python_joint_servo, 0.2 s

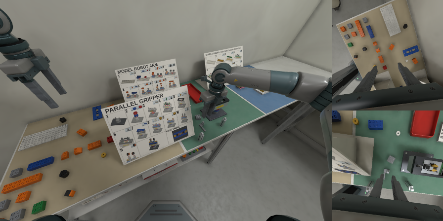R joints 89 44 -94 106 -92 85 38, 590 -233 107, 0 0 -100, 41 -91 0, 28. L joints 113 70 -92 110 -76 105 -36, 501 438 306, 0 0 -100, 98 21 0, 76. Torso joints 729. Base. Head 0 46. Camera 136 1 613, 69 0 -72, 0 -100 0
right.servo_j([1.555, 0.770, -1.645, 1.850, -1.604, 1.492, 0.661])
right.gripper.move(0.028)
left.servo_j([1.974, 1.218, -1.613, 1.922, -1.323, 1.832, -0.623])
left.gripper.move(0.076)
torso.move(0.729)
base.move(0.000, 0.000, 0.000)
head.move(0.000, 0.801)

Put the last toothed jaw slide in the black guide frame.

right.servo_j([1.492, 0.758, -1.668, 1.825, -1.664, 1.440, 0.646])
